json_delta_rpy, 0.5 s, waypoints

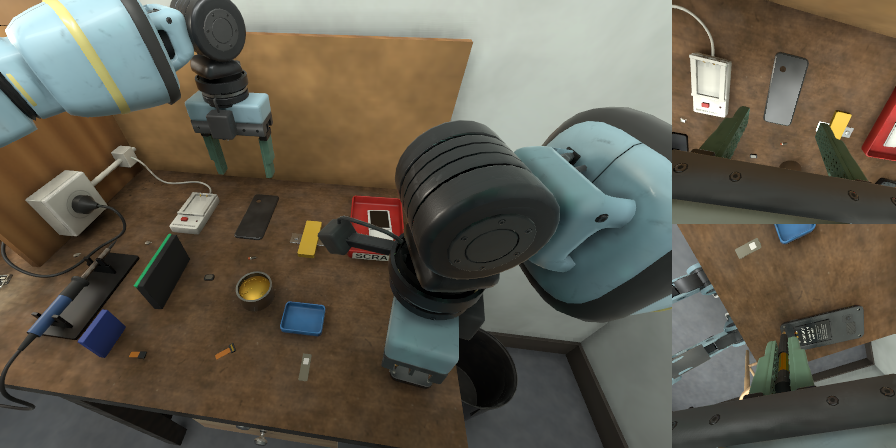R 375 -43 90, -1 1 -100, 99 -15 -1, 12. L 641 226 117, 0 0 -100, 1 -100 0, 76. Base. Head 8 45. Camera 236 11 409, 70 10 -71, 14 -99 0

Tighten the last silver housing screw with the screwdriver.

{"right": {"position": {"x": 0.6, "y": -0.6, "z": -9.1}, "rotation": {"roll": 0.1, "pitch": -0.1, "yaw": -0.4}, "grip": 0.00}, "left": {"position": {"x": 0.4, "y": -0.2, "z": -0.2}}}
